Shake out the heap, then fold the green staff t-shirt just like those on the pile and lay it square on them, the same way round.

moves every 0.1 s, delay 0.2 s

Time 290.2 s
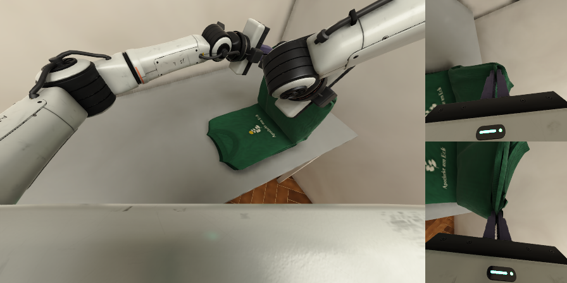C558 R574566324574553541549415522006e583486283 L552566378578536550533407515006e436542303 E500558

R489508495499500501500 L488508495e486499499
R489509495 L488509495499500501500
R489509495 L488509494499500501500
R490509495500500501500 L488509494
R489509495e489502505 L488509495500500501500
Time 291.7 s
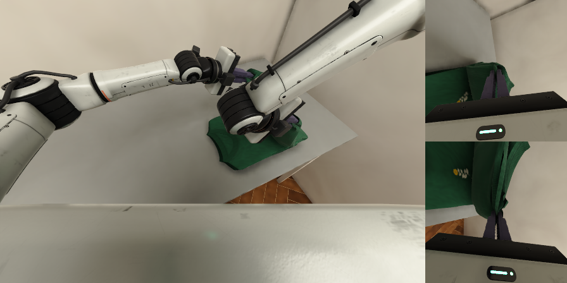C558 R556583316571558540553418523006e565496293 L532582369575543549540410518006e416549299 E500558

R489512495 L489513494499500501500e490499497
R489512495500500501500 L489512495e492503497
R489512495 L488512495499500502500e490505495
R489513495499500501500 L488512495
R490513495 L489513495
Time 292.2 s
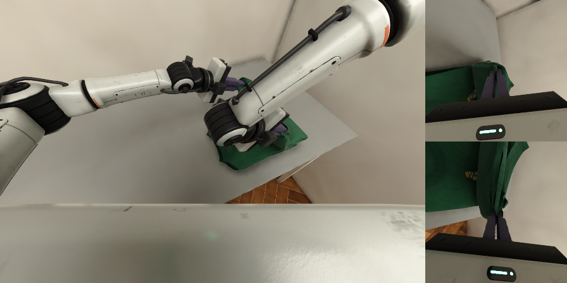C558 R550589313571559539554419524006e559501296 L526589366574546548542411519006e411550297 E500558

R491513495500500501500 L490513496500500501500
R491513496500500501500 L491512496
R491513496 L491513496499500501500
R491513496499500501500 L491513496499500501500
R491513496e488507501 L491513496
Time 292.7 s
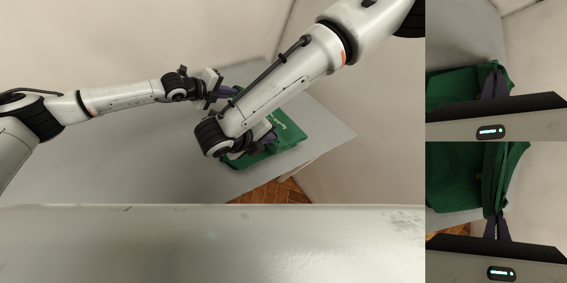C558 R545597310570560539555420525006e553507299 L520596364574548548544412520006e406553294 E500558

R491513496500500501500e487507501 L490513496500500501500
R491512495500500501500e490511502 L490513495
R491513495e491511502 L491513495499500501500
R491512496 L492512496
R494507498500500501500 L495507498500500501500
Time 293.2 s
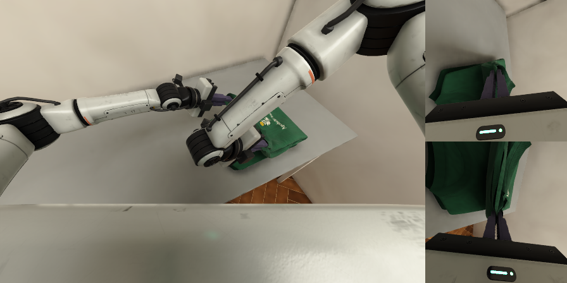C558 R540604308569562538557421525006e547512299 L515604361573549548545413521006e403556291 E500558

hold
hold
L500500500
hold
hold
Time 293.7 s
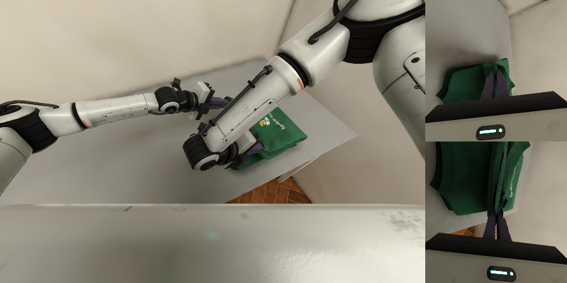C558 R538606307568562538557422525006e545514300 L514605361572550548546413520006e402557290 E500558

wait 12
R496505498499500501500 L497505499
R492510497498500502500 L494510497
R490511496499499503500 L492513496e495501497
R491511496499499503500 L492511497e495500497
R491511496498500503500 L493510497e496503496
R491511497498500503500 L493512496e496504496
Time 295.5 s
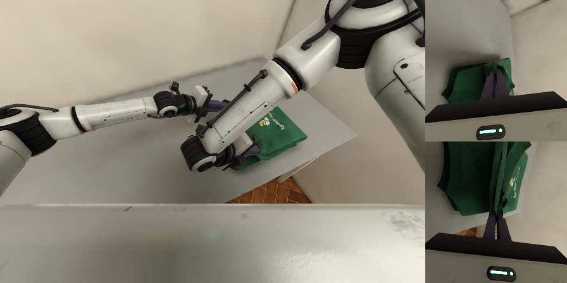C558 R535610306566565538560424527006e544517300 L511609360572550548546413520006e400558289 E500558

R492511497499500503500 L493512497e497505496
R494511497 L494511497e498504497
R495511498499500502500 L495510498e498503497
R494511498 L495511498e499505497
R494511497499500502500 L495512498e499505497
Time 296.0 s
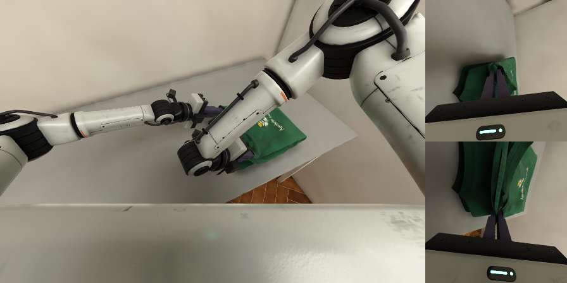C558 R531616304563569536563427528006e542521300 L508616358573550548546413520006e398560287 E500558

R495510497 L496510498e499503498
R497506499 L498506499e499501499
hold
hold
L500499500
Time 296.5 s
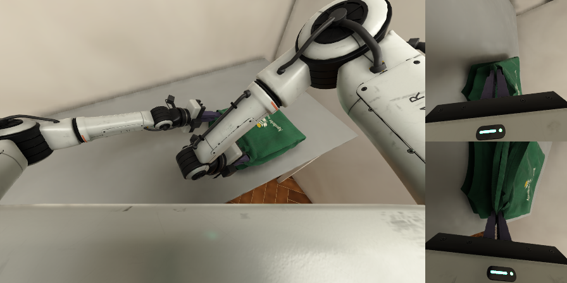C558 R529621304562570535564429529006e540524300 L506621357572550548546413521006e398562286 E500558

hold
hold
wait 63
R500500499500500500518 L500500500500501500518
hold
hold
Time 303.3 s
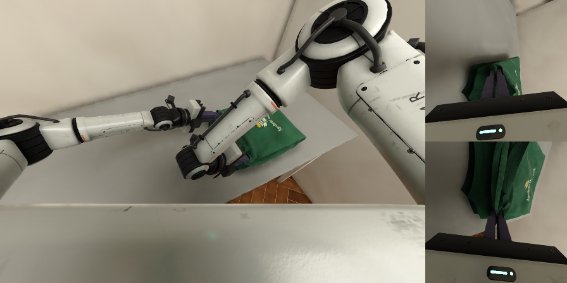C558 R529620304562570535564429529006e540524300 L506620357573550547546413520006e398561286 E500558

hold
hold
hold
hold
R496499499499500502500 L496500498
R492499497498500504500 L492499496499500501500
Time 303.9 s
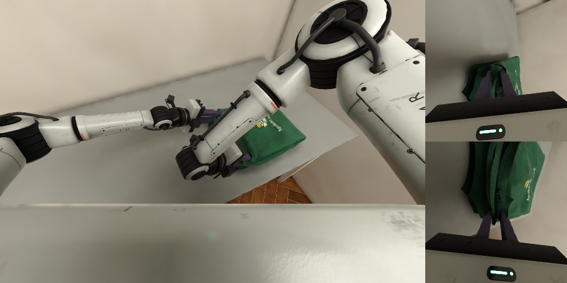C558 R529620303562570535564429529024e540524300 L506620357573550547546413520024e398560287 E500558

R490499496498500505500 L490499495
R490499495498500505500 L489498495499500501500
R490498495498500505500 L489499495499500502500
R490498495498500505500 L489499496
R489498495498500505500 L490498495500500502500
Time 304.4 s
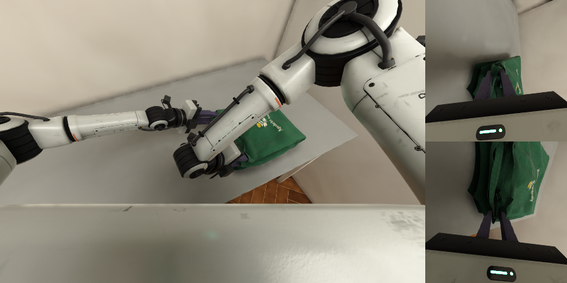C558 R524620301556576533570435531024e542522301 L501620355572552547547415521024e393558285 E500558

R488497496497500506500 L489497494499500502500
R489496496497500506500 L489496493498500503500
R490496496497500506500 L490496494499500503500
R489496496497500506500 L490496494499500503500
R488495497497500507521 L489495494498500503521
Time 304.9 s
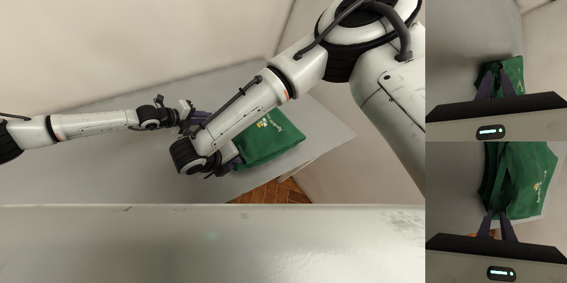C558 R518618299547583529576445534024e546521301 L495618352569556546551417523024e389554282 E500558

R488490500497500508500 L490489491497500505500
R487482503496500508500 L491482488497500507500
R487478505496500509500e519486499 L492478486496501509500
R487478506496501509500e518485498 L491478486496501509500
R491486504497500506500e513493499 L494486490497500506500
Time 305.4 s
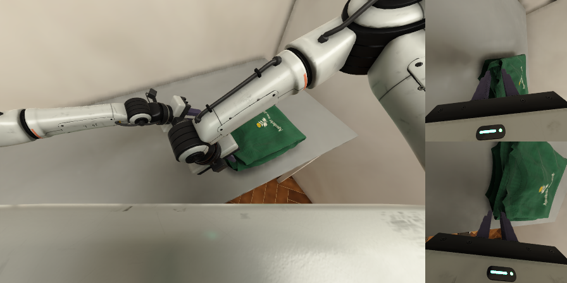C558 R511612299535591523583459537042e554516301 L489612347563564543559424526045e384546281 E500558

Re506499500 L498495496
R500500500500500500500
hold
hold
hold
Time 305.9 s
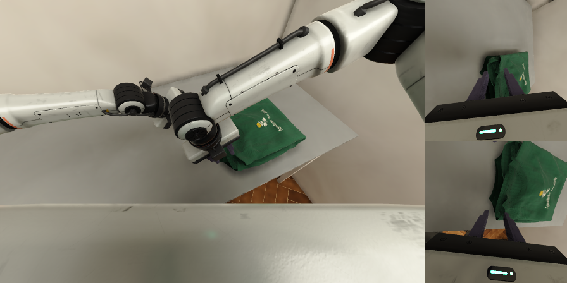C558 R508607300528594520586466538045e557514301 L487607343559570541564429529045e384542281 E500558

R500500500
L501500500
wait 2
R505503501501500497491 L504503503502500497491
R510507502503500493500 L507507506503500494500
R511508502503500492500 L508508506503500493500
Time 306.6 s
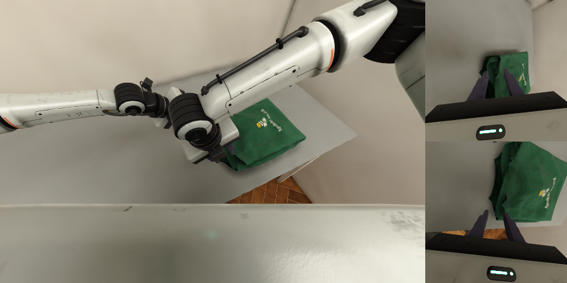C558 R509607301530593521585464538045e556514301 L488607344560568542563428528045e384544281 E500558

R511507502503500492500 L508507506504500492500
R511506502504500492496 L508506506504500492492
R511507503504500492500 L508507505504500492500
R511507503504500493500 L508507506504500492500
R510506502503500493500 L507506505503500493500
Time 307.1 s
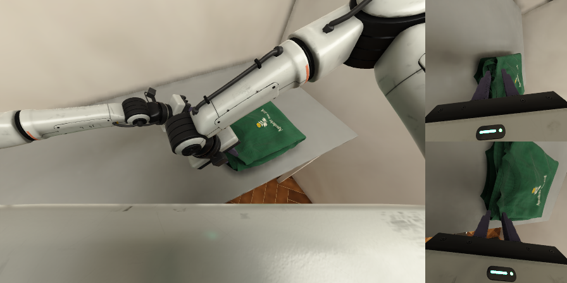C558 R515611302544586527578449535032e549516301 L493611347569556546552418523032e385552279 E500558

R507503501 L504503503
R502501500 L501501501
hold
hold
hold
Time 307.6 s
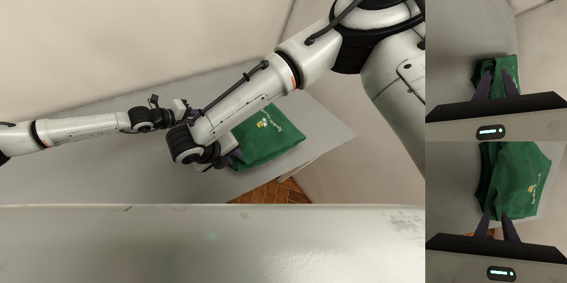C558 R518613302549582529575443534032e546518301 L495613349572550547547414520032e386556279 E500558

hold
L499501499
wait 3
R503505501501500499500 L505505502500499499496
R505510501 L511509504
R506512501 L513511505e512511506
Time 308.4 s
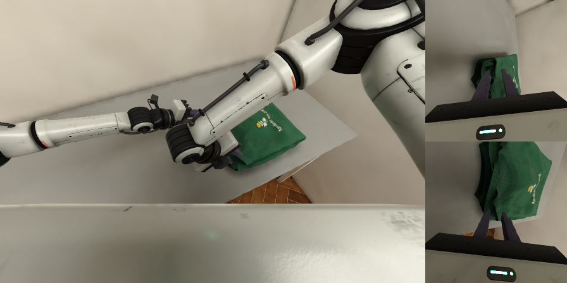C558 R518613303549582529575443534032e546518301 L495613349572550547546414520032e386558278 E500558

R507512501 L512511505e512509506
R506510502 L511509505501500499500e511509505
R505508502 L510506505
R505507503 L509505505
R505506503 L509505506
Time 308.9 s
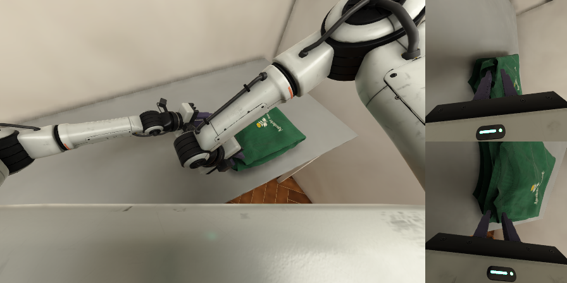C558 R522619303550581530575442533032e547521301 L501619351573549548545413520028e392563281 E500558

R505506503 L509505506
R505506502 L509505505
R503504501 L505504503
hold
hold
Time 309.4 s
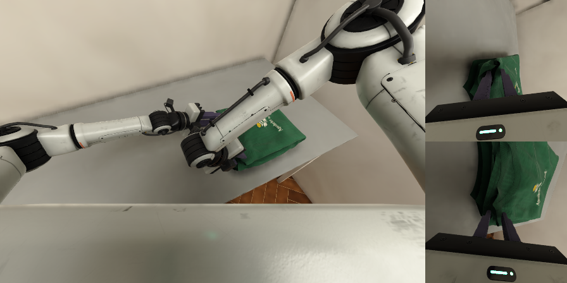C558 R524622305550581530575442533031e549523302 L506621354573548548545413520027e397565284 E500558

R501502501500500500493 L501503500499500501493
hold
hold
R502502501500500500504 L501503501500500500497
R501501500500500500493 L500501500
